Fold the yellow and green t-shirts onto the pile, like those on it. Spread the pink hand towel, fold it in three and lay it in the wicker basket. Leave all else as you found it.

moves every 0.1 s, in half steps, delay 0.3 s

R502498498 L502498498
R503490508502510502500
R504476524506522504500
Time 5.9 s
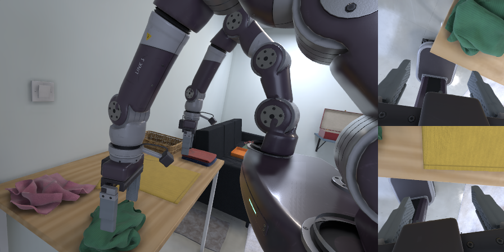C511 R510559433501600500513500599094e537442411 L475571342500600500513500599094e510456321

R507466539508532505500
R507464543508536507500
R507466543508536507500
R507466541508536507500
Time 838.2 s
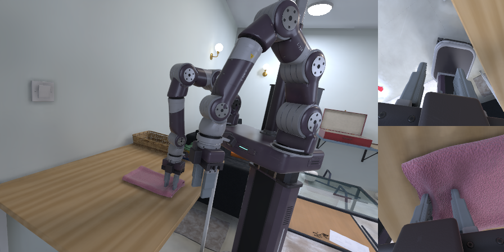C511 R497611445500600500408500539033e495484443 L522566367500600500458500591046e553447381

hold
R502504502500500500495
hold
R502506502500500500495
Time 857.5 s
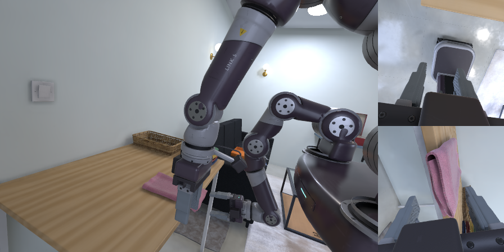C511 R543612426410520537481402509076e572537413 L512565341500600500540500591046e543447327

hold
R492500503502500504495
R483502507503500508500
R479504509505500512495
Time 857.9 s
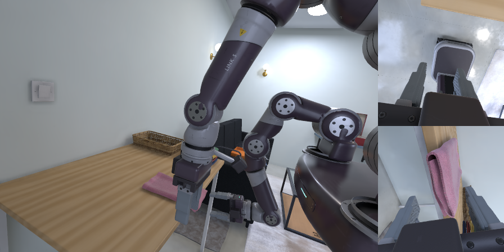C511 R543612426410521537481402509076e572537413 L512566341500600500540500591046e543447327

R479504509505500512500e512518495
R475502510503500508495
R471500512504500506500
R469500514504500506500
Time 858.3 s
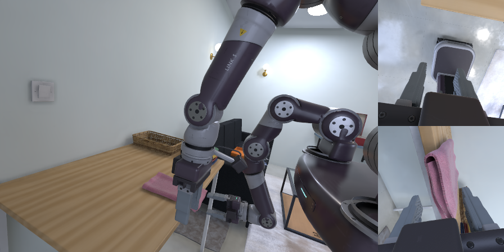C511 R539613428408513538489401506066e573541413 L512565341500600500540500591046e543447327

R469500514502500506500
R471498512
R475498510
R486498505
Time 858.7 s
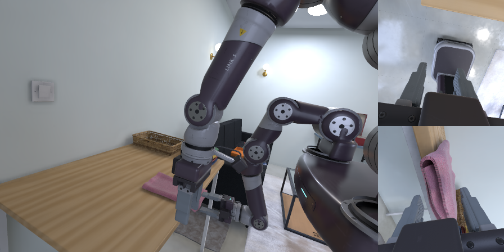C511 R532614431408508538493400504061e573542413 L512566341500600500540500591046e543447327

R496498502
hold
hold
R502496498500500500495
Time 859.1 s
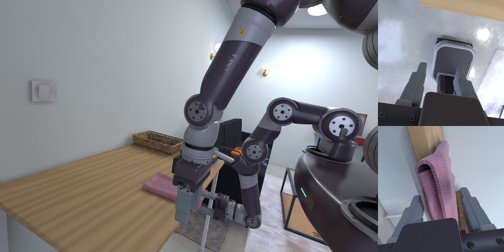C511 R528614432408507538494400504061e572542414 L512566341500600500540500591046e543447327

R502494498
R504492498500500500495
R506490498500500498500
R506490498498500496495
R504492498498500496500
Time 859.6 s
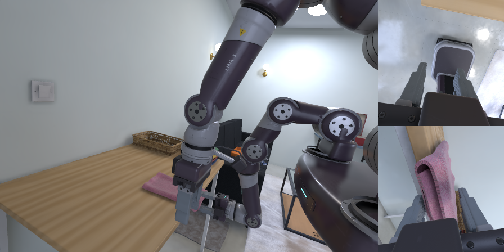C511 R529613432408508538493400504050e571541414 L512566341500600500540500591046e543447327

R502494498498500498495
hold
R500498500500500500495
hold
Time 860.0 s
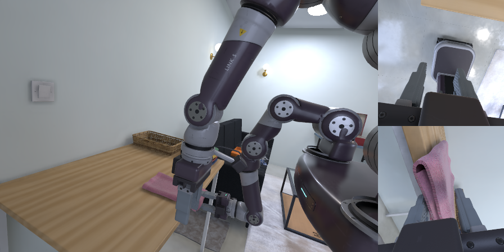C511 R529612432408510538491401505040e571538414 L512566341500600500540500591046e543447327

R502498500500500500495
hold
R502498498500500500495
hold
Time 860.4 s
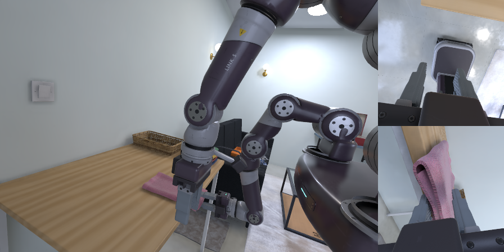C511 R529612432408511538491401505030e571538414 L512566341500600500540500591046e543447327

R500498500502500500495
R500498500
R502498500500500500495
R502498498
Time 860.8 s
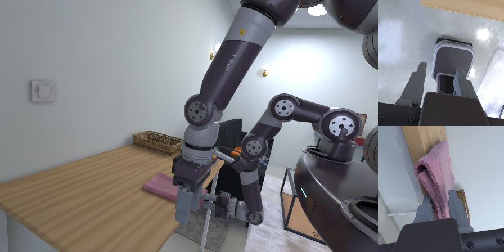C511 R529611432408511538490401505020e571538414 L512566341500600500540500591046e543447327

R502498498500500500495
hold
R500498500500500502497
hold
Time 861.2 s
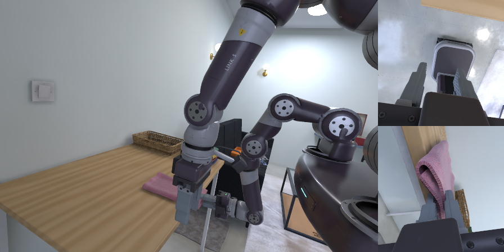C511 R529611432408511538490401505011e570538414 L512566341500600500540500591046e543447327

R502498500500500500497
hold
hold
R498476500495500490500
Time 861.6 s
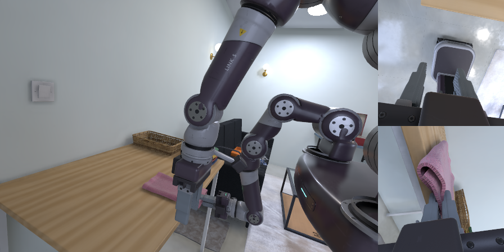C511 R529611432408510538491401505008e571538414 L512566341500600500540500591046e543447327

R494454502491500479500
R490444503490500477500
R490448505491500479500
R488448505491500479500
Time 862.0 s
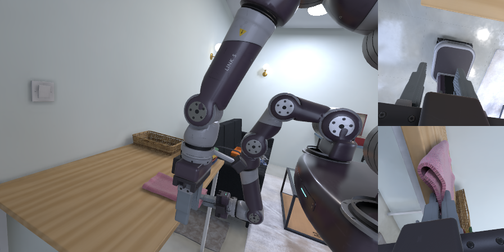C511 R529608432409516538486401507008e568529415 L512566341500600500540500591046e543447327

R488450505491500479500
R488450505491500479500
R488450505491500479500
R481448509491500481500
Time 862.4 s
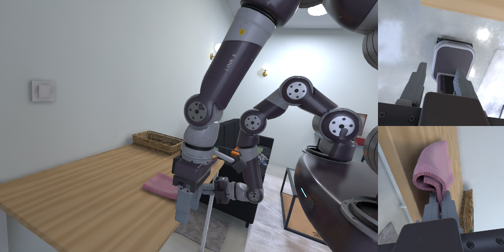C511 R527599433412531536472405513008e565514416 L512566341500600500540500591046e543447327

R475448510493500483500
R469448512493500483500
R469448512493500483500
R469448512493500483500
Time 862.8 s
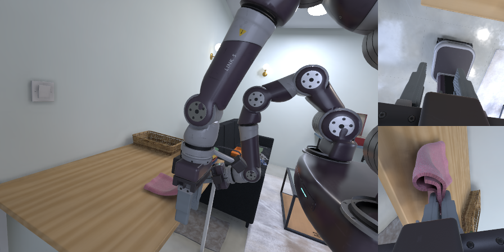C511 R523588435418546534458411519008e565490417 L512566341500600500540500591046e543447327

R471448512493500483500
R471446512493500485500
R471446512493500485500
R473448512495500486500
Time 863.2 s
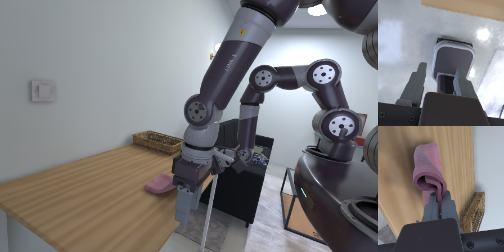C511 R516577437424557531448418523008e568474415 L512566341500600500540500591046e543447327

R473448512495500488500
R473446510497500490500
R473446510497500492500
R475448510497500492500
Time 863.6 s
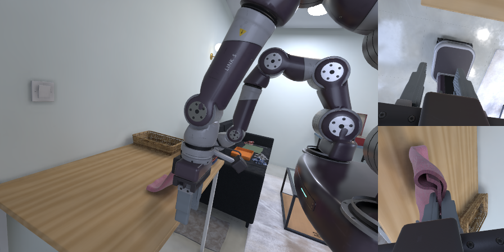C511 R510567440430566529440425526008e572462414 L512566341500600500540500591046e543447327

R475448512495500492500
R473446510495500490500
R475448510497500490500
R481448507496500494500
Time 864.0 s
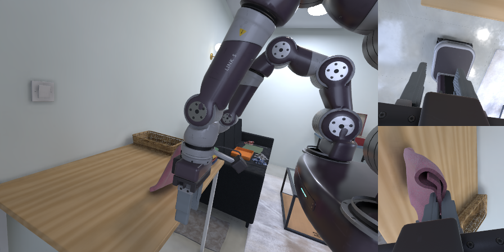C511 R505556442435570527435429528008e575454412 L512566341500600500540500591046e543447327

R488450505498500496500
R490450503498500496500
R490450503
R492450503498500498500
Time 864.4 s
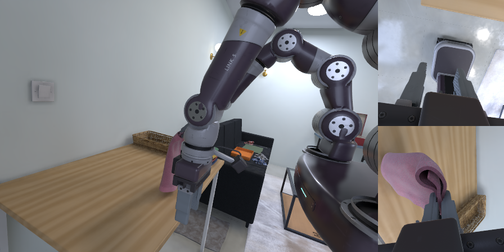C511 R500545444439575525431434529008e578449411 L512566341500600500540500591046e543447327

R492452503498500496500e519492493 Le498500500
R496450502
R500450500
R502448498
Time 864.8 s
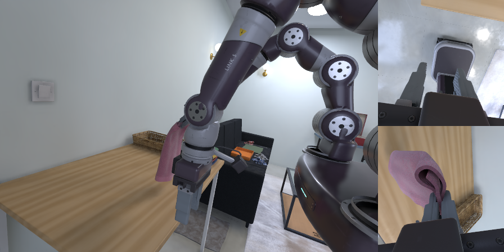C511 R498537445440576525430435530008e581446410 L512566341500600500540500591046e543447327

R502454498e508488497 Le504504498
R502470500e508492497 Le502504498
hold
hold
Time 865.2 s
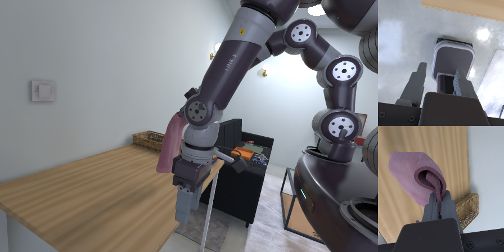C511 R497525446441577525430436530008e586443408 L512565341500600500540500591046e543447327

hold
R502498498
hold
hold
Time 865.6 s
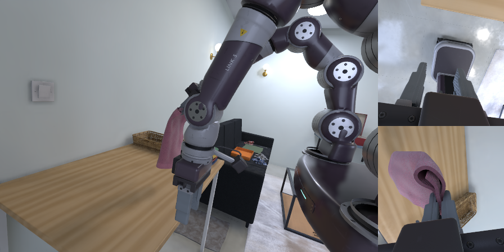C511 R497523446441577525429436530008e586443408 L512566341500600500540500591046e543447327

hold
hold
hold
hold
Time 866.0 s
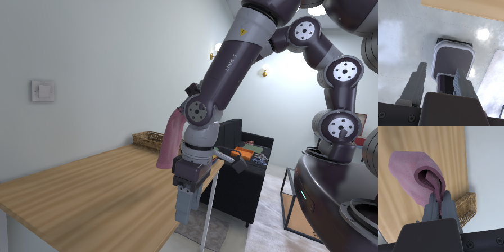C511 R497523446441577525430436530008e586443408 L512565341500600500540500591046e544447327

hold
hold
hold
hold
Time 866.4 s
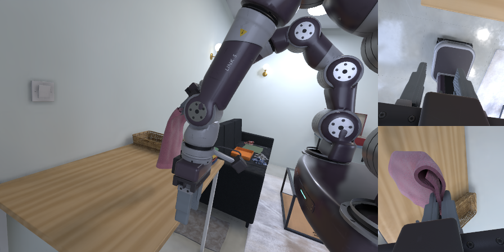C511 R497523446441577525430436530008e586443408 L512566341500600500540500591046e544447327

hold
hold
hold
hold
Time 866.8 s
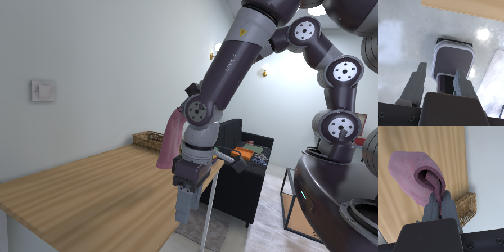C511 R497523446441577525430436530008e586443408 L512566341500600500540500591046e544447327

hold
hold
hold
hold
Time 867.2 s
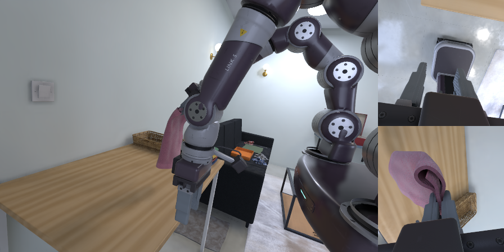C511 R497523446441577525430436530008e586443408 L512566341500600500540500591046e544447327

B501498500
B505494500
B510487500
B516480500
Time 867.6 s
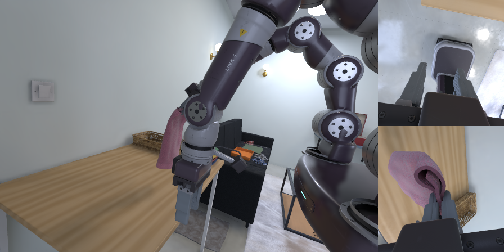C511 R497523446441577525430436530008e586443408 L512566341500600500540500591046e543447327

B521473501
B526467501
B530461501
B533456501
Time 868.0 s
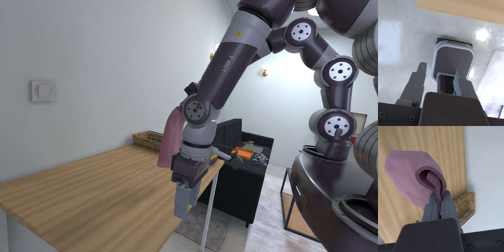C511 R495522450441577525430436530008e584443414 L511565346500600500540500591046e542447333

B536452501
B540448501
B542445501
B544443501
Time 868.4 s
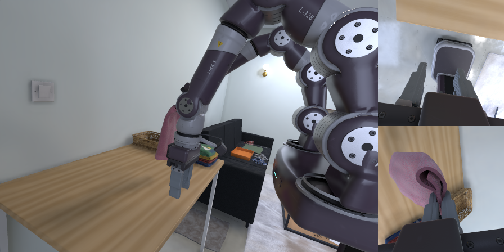C511 R489523473441577525429436530008e578443439 L505566369500600500540500592046e536447358

B545442501
B545441501
B544442501
B544443501
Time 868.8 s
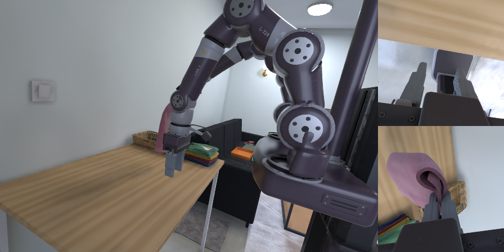C511 R482523501441577524429436530008e570443468 L498566397500600500540500592046e528447386

B543445501
B540448501
B537451501
B534455500
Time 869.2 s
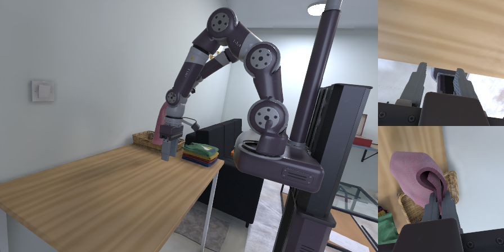C511 R474523530441577524429436530008e563443497 L490565426500600500540500592046e521447415

B531457504
B525461506
B519469502
B516478498
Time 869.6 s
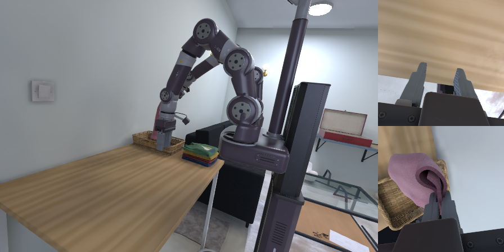C511 R462524552442577525428437529008e559441519 L479567448501600501540499592046e516445438

R506502502 B512487498
R494506498 B508495497
R498504500500500498500
hold
